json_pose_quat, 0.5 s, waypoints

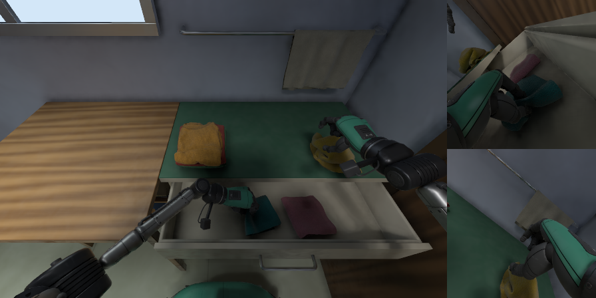R 512 -296 932, 57 10 -82, 81 13 58, 32, tips 15 14 124, 15 79 125, 6 44 74, -10 40 66, -21 40 59. L 395 -97 666, -1 -40 -91, 1 91 -40, 7, tips 17 -29 126, 21 -51 126, 8 -50 126, -12 -45 120, -28 -49 109. Base. Head 0 41. Camera 135 0 1298, 67 0 -75, 0 -100 0
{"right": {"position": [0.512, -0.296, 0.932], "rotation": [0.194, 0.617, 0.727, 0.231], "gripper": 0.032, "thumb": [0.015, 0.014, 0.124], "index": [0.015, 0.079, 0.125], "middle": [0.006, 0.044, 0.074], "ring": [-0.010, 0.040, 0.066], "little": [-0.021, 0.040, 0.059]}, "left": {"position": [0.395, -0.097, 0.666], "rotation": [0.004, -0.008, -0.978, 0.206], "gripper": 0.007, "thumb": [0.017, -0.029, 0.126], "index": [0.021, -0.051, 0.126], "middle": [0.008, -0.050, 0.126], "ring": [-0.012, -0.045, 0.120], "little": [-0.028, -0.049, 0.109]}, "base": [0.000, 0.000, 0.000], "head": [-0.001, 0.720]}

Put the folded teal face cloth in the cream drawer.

{"left": {"position": [0.395, -0.097, 0.663], "rotation": [0.004, -0.008, -0.979, 0.204], "gripper": 0.030, "thumb": [0.015, -0.023, 0.124], "index": [0.022, -0.072, 0.125], "middle": [0.004, -0.069, 0.125], "ring": [-0.013, -0.070, 0.122], "little": [-0.028, -0.071, 0.110]}, "head": [-0.002, 0.720]}
